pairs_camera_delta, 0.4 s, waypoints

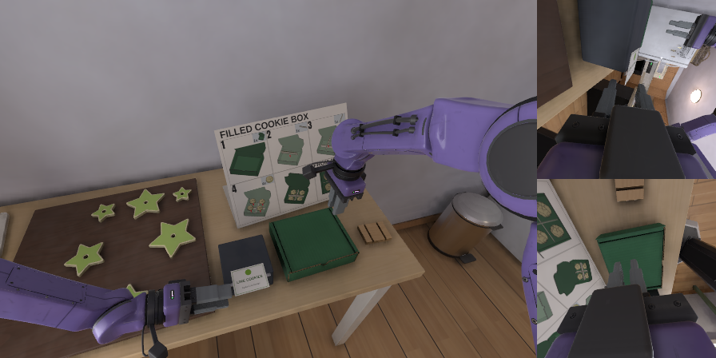R 175 70 666, 0 71 71, 30 68 -67, 16. L -98 258 565, 93 1 38, 26 -73 -63, 36. Base. Head 5 45. Camera 667, 0 -71 -71

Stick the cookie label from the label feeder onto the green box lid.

R: position x=+0 y=+0 z=+0 | L: position x=+43 y=-5 z=+14 rotation rx=+0.0 ry=-0.1 rz=+0.0 | base forward=+0 left=+0 turn_left=+0.0
